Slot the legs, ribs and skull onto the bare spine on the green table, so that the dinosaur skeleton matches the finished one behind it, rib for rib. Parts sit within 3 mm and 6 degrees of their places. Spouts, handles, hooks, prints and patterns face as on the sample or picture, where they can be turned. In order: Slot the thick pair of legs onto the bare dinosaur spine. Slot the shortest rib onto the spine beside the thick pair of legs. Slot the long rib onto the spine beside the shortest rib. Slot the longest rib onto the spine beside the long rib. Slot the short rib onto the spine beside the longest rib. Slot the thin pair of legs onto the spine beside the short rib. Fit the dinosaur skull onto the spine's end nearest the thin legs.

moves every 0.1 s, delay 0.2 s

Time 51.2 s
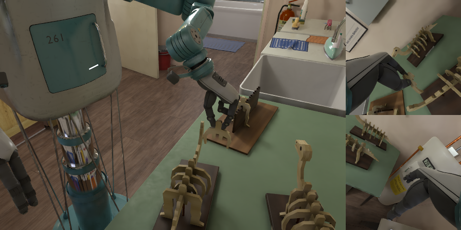C532 R429586326500600500577500436096t515488623i521606624m504606625e349576351 L528596388500600501405500532004t515468624i516443626m507456563e517540466

L484519494
L494515498
L499508500500500500500
hold
hold
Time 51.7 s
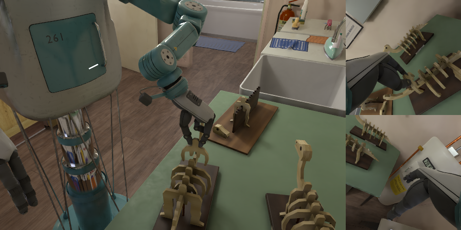C532 R429586326500600500577500436096t515488623i521606624m504606625e349575351 L513605380500600500404500528004t515468624i516443626m507456563e511546457

hold
L500503501500500499500
L500506502
L499508501500500499500
L500510500
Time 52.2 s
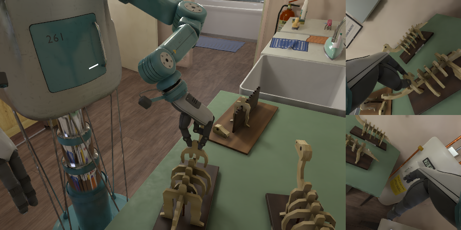C532 R429586326500600500577500436096t515488623i521606624m504606625e349575351 L513607380500600500404500528004t515468624i516443626m507456563e510547457

L500512500
L500512501
L500511501
L500510500
L500510500
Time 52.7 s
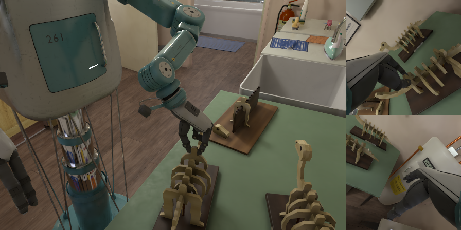C532 R429586326500600500577500436096t515488623i521606624m504606625e349575351 L513613381501600500404501528004t515468624i516443626m507456563e509550457

L500510500
L500508500
L500506500
hold
L500504501
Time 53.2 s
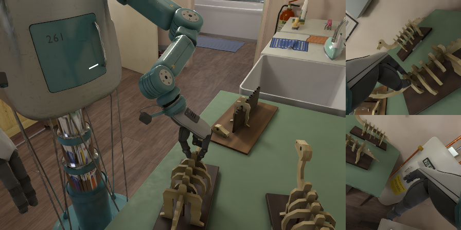C532 R429586326500600500577500436096t515488623i521606624m504606625e349575351 L513617381501600500404501528004t515468624i516443626m507456563e508552457

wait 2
L500501501t501490498i502510497m500499500e501498498
L500499501t500497499i500503499m500499500e502496499
L500499501t500501500i500499500m500501500
L500498501t500501500m500501500
L500492500t500502500i500499500
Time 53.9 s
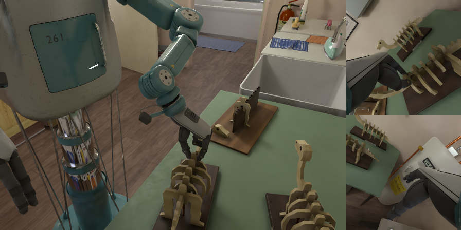C532 R429586326500600500577500436096t515488623i521606624m504606625e349576351 L513617381501600500404501528005t515469624i516442626m507455563e508552457

L500484500t500502500i500498500
L502475504t500506500i499493500m500500502
L506468510500501500500t500507500i499490499m500502504
L514466522500502500500t500505500m500501506
L522470534501503501500t500501500e523480537
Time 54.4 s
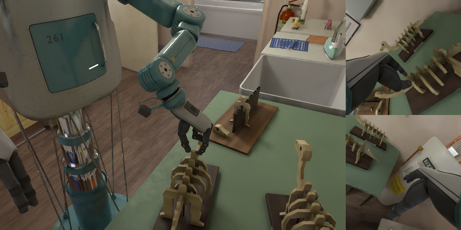C532 R429586326500600500577500436096t515488623i521606624m504606625e349576351 L513612381501600500404501528009t515472624i516440626m507456563e510549458

L527479541501504501500t500498500i500499500e522481546
L528487545500505500500m500500502e518485552
L529493547500505500500m499500502
L530496547500505501500
L530497547500505501500m500500502
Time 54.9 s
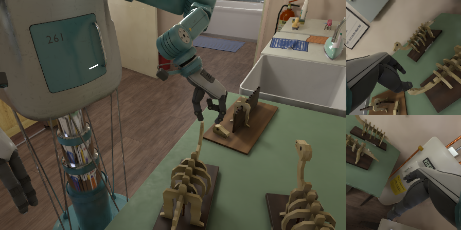C532 R429586326500600500577500436096t515488623i521606624m504606625e349576351 L524597399501600500406501534017t515476624i515431625m507457569e520540478

L529498547501505500500m500500502
L529498547501506500500m500500502e494487553
L530498547500506500500m500500502e491484551
L530497547500505500500
L530498547500505501500m500499502
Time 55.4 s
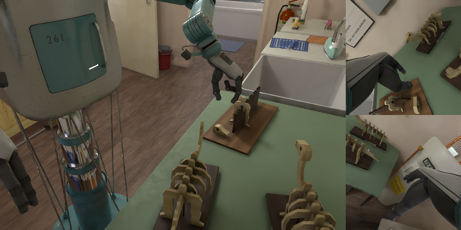C532 R429586326500600500577500436096t515488623i521606624m504606625e349576351 L540596424500600501410500543016t515475624i515431625m506457572e521535508

L530500547500505501500
L529505547500505500500
L528513544500504500500
L525521540500504500500
L518528529
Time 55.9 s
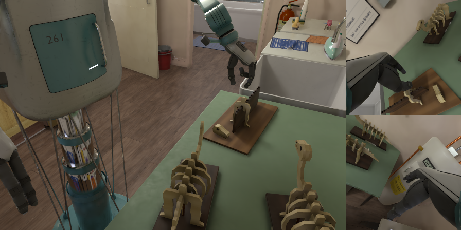C532 R429586326500600500577500436096t515488623i521606624m504606625e349576351 L555596450500600500414500552016t515475624i515431625m506457574e513529530

L511530517500502500500
L505524507
L501516502
L500508500
hold
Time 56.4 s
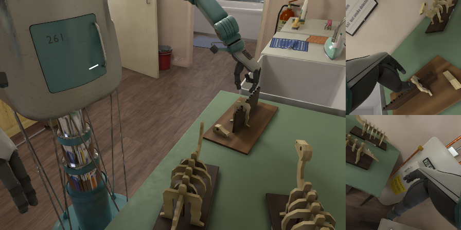C532 R429586326500600500577500436096t515488623i521606624m504606625e349576351 L564608463500600500417500556016t515475624i515431625m506457574e510530534

hold
hold
L500505499
L500510498
L500515499
L500517500500499499500t500497500i500503500
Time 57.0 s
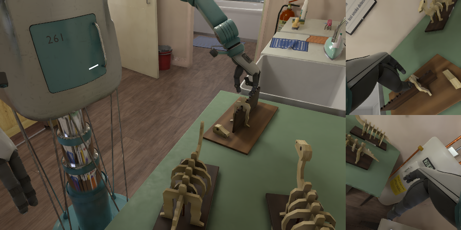C532 R429586326500600500577500436096t515488623i521606624m504606625e349576351 L564611463500600500417500556016t515475624i515431625m506457574e510531533

L500514500t500495500i500505500
L500509500i500505500
Lt500496500i500505500
L500501500t500496500i501505500
Lt500496500i501505500
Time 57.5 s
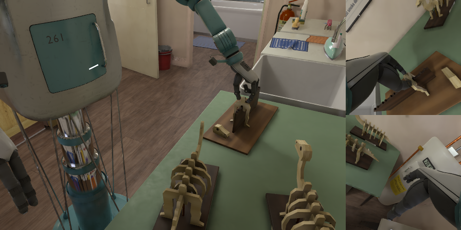C532 R429586326500600500577500436096t515488623i521606624m504606625e349576351 L564618462501600500416500555010t515471624i515435625m506457574e511534531

Lt500496500i501505500
Lt499500500i500501500
Lt500495498i500505498m500500499
Lt501490496i501510496m500500497
Lt502487496i502513496
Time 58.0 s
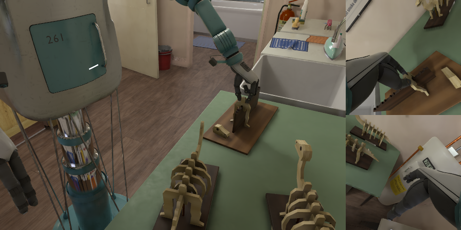C532 R429586326500600500577500436096t515488623i521606624m504606625e349576351 L564618462501600500417501555005t515468625i516440626m506457574e511534531

L500499500i502512496m500500497
L500493500m500500497
L500485500m500500497
L500475500t501488496m500500497
L500466499
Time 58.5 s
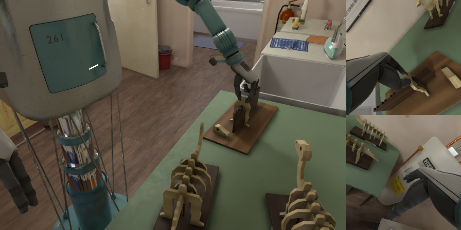C532 R429586326500600500577500436096t515488623i521606624m504606625e349576351 L564617462501600500417501555003t516467624i516441625m506456570e511534531

L498457497500499501500m500500497
L496451493500498501500
L491451487500497500500e499486504
L487454480501497500500m500500497
L484460471500497500500
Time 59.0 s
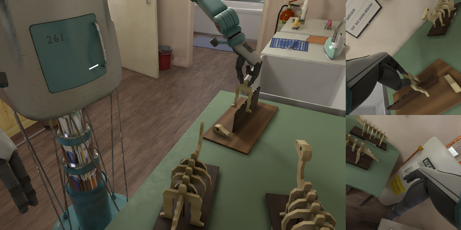C532 R429586326500600500577500436096t515488623i521606624m504606625e349576351 L563601462500600500416500554003t516467624i516441625m507456567e509528536

L481468463500497500500
L481477457500496500500m500499498
L482485452500496500500
L483490449500496500500
L485492449500496500500e518499451
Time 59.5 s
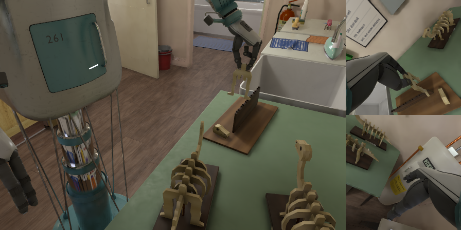C532 R429586326500600500577500436096t515488623i521606624m504606625e349576351 L555580447501600500413501549003t516467624i516441625m507456564e514525528

L485493449500496500500
L485492449500495500500
L482493450500495500500
L478494452500496500500
L472497455499496500500e499498451
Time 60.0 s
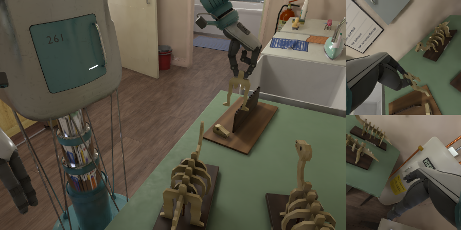C532 R429586326500600500577500436096t515488623i521606624m504606625e349576351 L547575420500600500409500542004t516467624i516441625m507455562e523526502

L467502459499496499500
L462510466500496499500
L460518472500496500500
L462528479500497500500
L467537485500497500500
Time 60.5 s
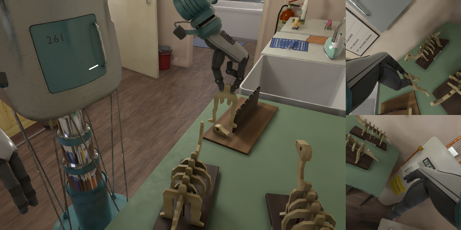C532 R429586326500600500577500436096t515488623i521606624m504606625e349576351 L531574395501600500406501534004t516467624i516441625m507455562e522527476

L476544491500497500500e490521482
L485547495e491522489
L493543498499498500500e492521494
L498536500
L500525501
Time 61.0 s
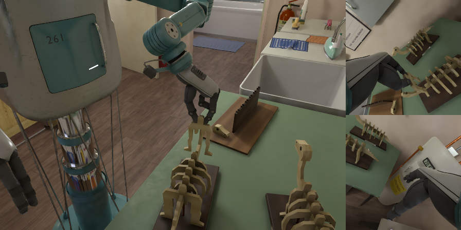C532 R429586326500600500577500436096t515488623i521606624m504606625e349576351 L516592388501600500404501529004t516467624i516441625m507455562e517537463

L500515501
L500507500
hold
hold
hold
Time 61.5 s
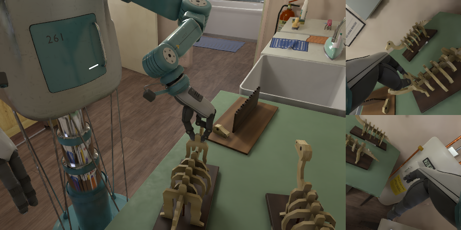C532 R429586326500600500577500436096t515488623i521606624m504606625e349576351 L515606387501600500404501528004t516467624i516441625m507455562e515544463

L499501501500500499500
L499504502499500498500
L499508502499501498500
L499511501
L500512500
L500511500
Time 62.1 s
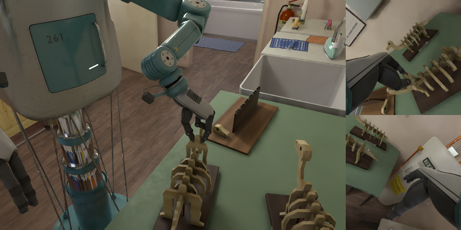C532 R429586326500600500577500436096t515488623i521606624m504606625e349576351 L515608388503600499404503528004t516467624i516441625m507455562e514545463

L500511501
L500512500
L500511500
L500510500
L500510501501499500500
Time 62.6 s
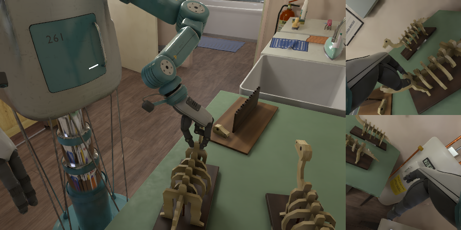C532 R429586326500600500577500436096t515488623i521606624m504606625e349576351 L515613388503600499404503528004t516467624i516441625m507455562e513548463

L500508501
L500505500
hold
hold
Lt500489497
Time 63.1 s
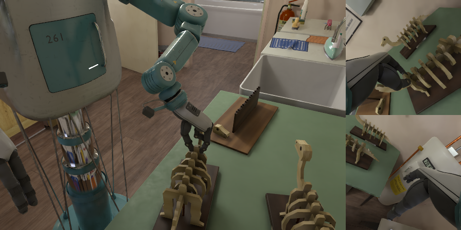C532 R429586326500600500577500436096t515488623i521606624m504606625e349576351 L514617388503600499404503528004t516467624i516441625m507455562e512550462

L500503501t500492498i501509497
L500501501t500497499i500503499e501496499
L500499501t500501500i500499500
L500499500t500501500i500499500
L500498500
L500492500
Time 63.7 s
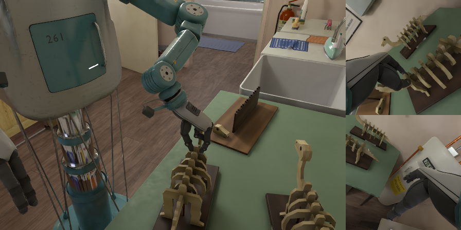C532 R429586326500600500577500436096t515488623i521606624m504606625e349575351 L514617388503600499404503528005t515468624i516440625m507455562e512549462

L501484500500501500500t500504500i500497500
L502473503500505500500t500512500i500488500m500500502
L504466508500510500500i499487500m500501507
L509466520500518501500t500507500i500492500m500501506
L514471532501526501500i500498500m500500506e522473555
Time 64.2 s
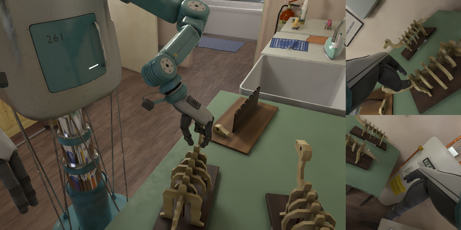C532 R429586326500600500577500436096t515488623i521606624m504606625e349575351 L515610388503600499405503530012t515472624i516436625m507455563e514546464

L517483540501531500500m500500506e518475566
L517495542501532500500e509482567
L516503540501532501500e502485565
L516506538501532501500
L515509537501533501500m500500501
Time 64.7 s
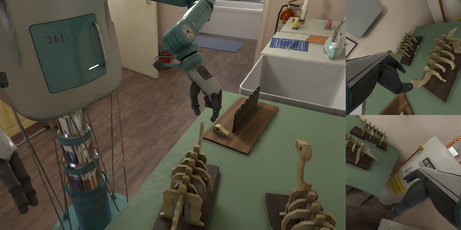C532 R429586326500600500577500436096t515488623i521606624m504606625e349576351 L522599405503600499429502570022t515479624i515428625m507456573e523534492

L515508534501532501500
L513507530500528501500e495483523
L512507525500525500500
L511507523501523500500
L510509523501523500500
